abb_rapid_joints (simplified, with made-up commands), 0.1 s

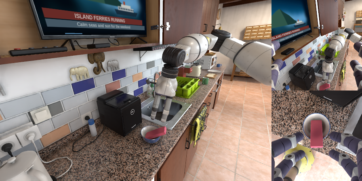R joints 121 39 -108 116 -78 76 -30, 628 -197 217, 20 4 -98, 25 -97 1, 71, tips 29 -49 235, 29 48 235, -29 49 235, -29 -49 235. L joints 78 30 -3 117 -83 83 -84, 526 186 767, 34 -94 -7, -93 -33 -14, 202, tips 29 117 235, 29 -117 234, -29 -117 234, -29 117 234. Torso joints 611. Camera 400 407 624, 50 -78 -37, -86 -51 -7
T_ROB_R: MoveAbsJ [121.4,38.6,-108.0,116.2,-77.5,76.3,-30.4], v10, fine, tool0;
T_ROB_R: g_MoveTo 71.4;
T_ROB_R: Set_thumb [29.5,-48.6,234.7];
T_ROB_R: Set_index [29.5,48.4,234.5];
T_ROB_R: Set_middle [-29.5,49.2,234.6];
T_ROB_R: Set_ring [-29.5,-49.2,234.6];
T_ROB_L: MoveAbsJ [77.9,29.7,-2.5,116.5,-82.7,83.2,-83.8], v10, fine, tool0;
T_ROB_L: g_MoveTo 201.7;
T_ROB_L: Set_thumb [29.5,116.9,234.5];
T_ROB_L: Set_index [29.5,-116.9,234.5];
T_ROB_L: Set_middle [-29.5,-116.9,234.5];
T_ROB_L: Set_ring [-29.5,116.9,234.5];
Set_torso [611.1];

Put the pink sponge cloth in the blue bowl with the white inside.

T_ROB_R: MoveAbsJ [124.1,42.1,-106.5,122.0,-80.5,75.0,-26.6], v300, fine, tool0;
T_ROB_R: g_MoveTo 71.2;
T_ROB_R: Set_thumb [29.5,-48.7,234.7];
T_ROB_R: Set_index [29.5,48.5,234.4];
T_ROB_R: Set_middle [-29.5,49.1,234.7];
T_ROB_R: Set_ring [-29.5,-49.2,234.8];
T_ROB_L: MoveAbsJ [77.9,29.7,-2.6,116.3,-82.6,83.3,-83.8], v10, fine, tool0;
